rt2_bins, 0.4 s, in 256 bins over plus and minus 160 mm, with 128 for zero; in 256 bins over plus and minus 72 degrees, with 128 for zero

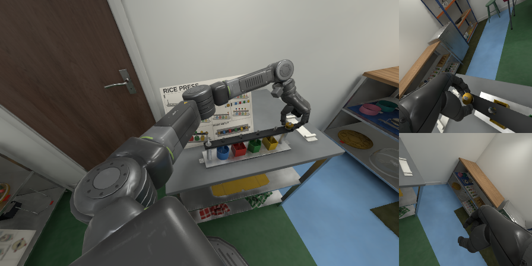R 474 -371 323, 0 0 -100, 100 0 0, 12, tips 14 28 125, 15 66 126, 6 43 74, -10 41 66, -22 39 60. L 634 162 127, 0 0 -100, -33 94 0, 23, tips 14 -27 124, 23 -65 125, 6 -65 125, -10 -43 56, -22 -42 51. Base. Head 50 41. Camera 98 64 520, 42 58 -70, 76 -64 -8

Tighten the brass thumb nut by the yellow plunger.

0 128 128 128 128 128 128 224 128 128 128 128 128 128 128 128 128 128 128 128 128 128 128 128 128 128 128 128 126 188 127 135 129 129 123 129 128 123 129 128 128 128 128 128 128 128 128 128 128 128
